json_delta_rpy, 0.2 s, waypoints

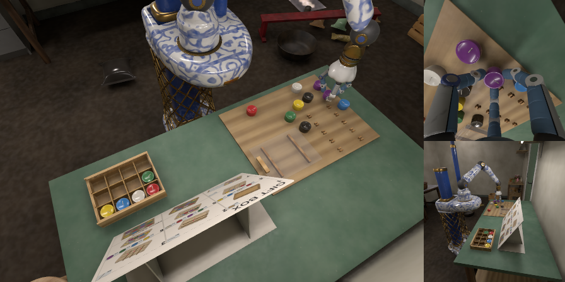R 395 377 819, 2 0 -100, 98 18 2, 33, tips 0 -26 146, 21 12 146, -20 12 146. Base. Camera 749 -318 1511, -46 25 -85, 47 88 0

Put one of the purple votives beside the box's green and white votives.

{"arm": {"position": {"x": -0.8, "y": -12.6, "z": 19.7}, "rotation": {"roll": -0.1, "pitch": 0.0, "yaw": 0.0}, "grip": 0.13, "thumb": {"thumb_x": 0.0, "thumb_y": 11.6, "thumb_z": -4.7}, "index": {"index_x": -14.9, "index_y": -8.3, "index_z": -6.2}, "middle": {"middle_x": 14.9, "middle_y": -9.0, "middle_z": -7.0}}}
